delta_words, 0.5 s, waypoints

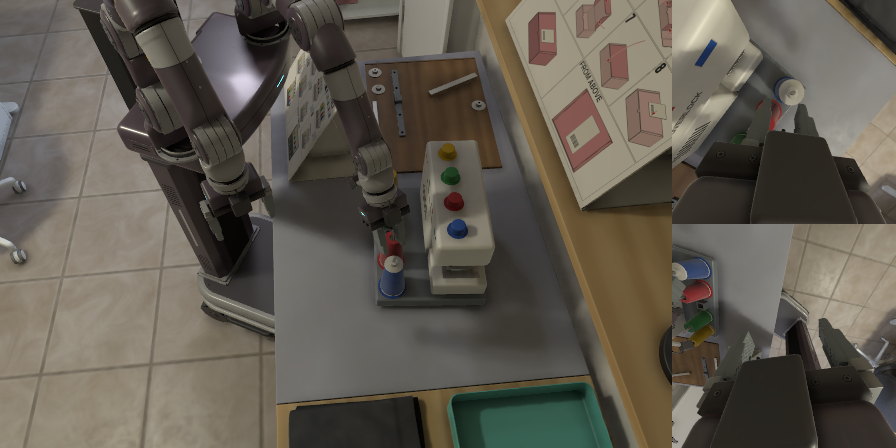R -214 849 576, 0 100 0, -89 1 -46, 94. L 73 1038 633, 19 93 -33, -87 0 -49, 35. Base. Camera 1226, -4 83 55, 100 5 0

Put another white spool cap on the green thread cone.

R right 0 tipaway 0 L right 16 up 25 away 195 tipaway 4 ccw 15 tipleft 3 B500500500
